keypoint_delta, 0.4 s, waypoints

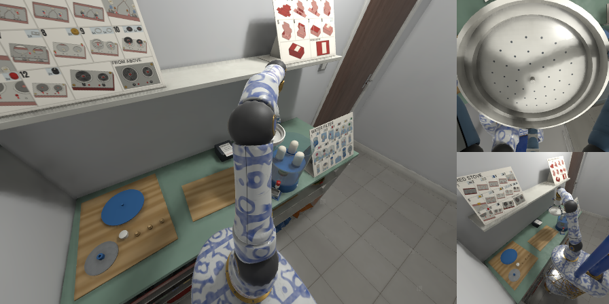R 159 411 568, 0 100 1, 92 1 -40, 142, tips 0 -101 133, 88 50 134, -88 51 134. Base. Camera 1622, 0 69 73, 100 0 0

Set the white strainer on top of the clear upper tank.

R600494499515501526486499473t500518509i472484514m527485513 B500500500
